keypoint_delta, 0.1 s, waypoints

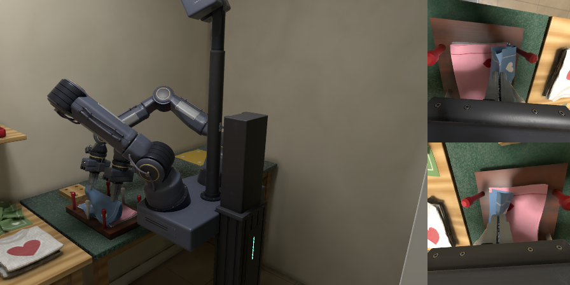R -497 565 1254, -18 96 -22, 60 28 75, 2. L -372 566 1155, -18 96 -22, -60 -28 -75, 2. Base. Camera 680, 1 27 96, 100 -4 0

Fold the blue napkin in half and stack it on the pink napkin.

R523521528484489481477491473 L523521528484489481477490473 B500501500
